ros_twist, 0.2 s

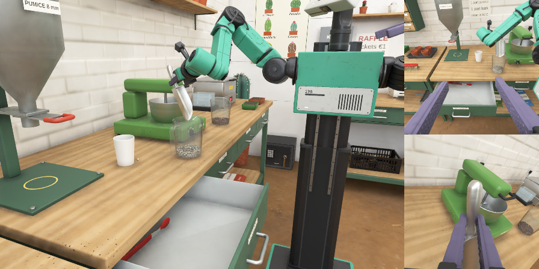R 204 -553 1146, -60 -72 -35, -80 55 23, 16. L 382 80 1290, 7 -93 -35, -100 -8 3, 80. Camera 1154 -49 1246, -89 -37 -28, -38 92 0

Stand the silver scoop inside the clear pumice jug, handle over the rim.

right_twist: {linear: {x: -0.008, y: 0.039, z: -0.171}, angular: {x: -0.18, y: -0.03, z: -0.04}}
right_gripper: {position: 0.000}
left_twist: {linear: {x: 0.002, y: -0.001, z: 0.000}, angular: {x: 0.00, y: 0.00, z: 0.00}}
left_gripper: {position: 0.080}
